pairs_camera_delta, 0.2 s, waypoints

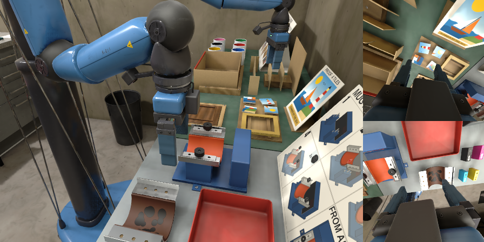R -12 44 501, 3 85 52, -22 52 -83, 94. L 366 -232 989, 2 85 52, 3 52 -85, 60. Base. Camera 521, -3 -85 -52

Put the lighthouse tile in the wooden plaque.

R: position x=+0 y=+0 z=+0 | L: position x=+1 y=-1 z=-1 | base forward=+0 left=+1 turn_left=+0.0
